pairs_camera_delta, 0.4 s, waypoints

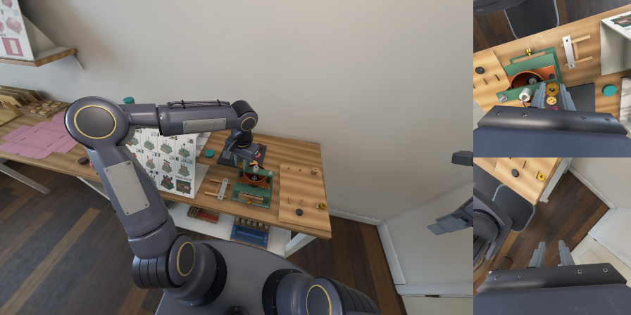R 469 155 361, 0 65 76, 90 -33 28, 26. L 18 28 612, 1 64 77, -83 -43 36, 26. Base. Camera 657, 0 -65 -76

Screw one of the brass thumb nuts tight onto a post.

R: position x=+0 y=+0 z=+0 | L: position x=+0 y=+0 z=+2 rotation rx=-0.1 ry=-0.7 rz=-0.7 grip=+15
